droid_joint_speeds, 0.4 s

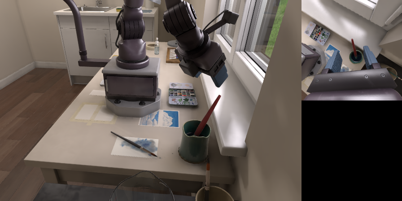R joints -25 23 0 110 42 68 50, 267 246 257, -43 48 -77, 75 67 0, 60. Camera 760 147 459, -86 -9 -50, -10 99 0

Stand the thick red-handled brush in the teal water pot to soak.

done
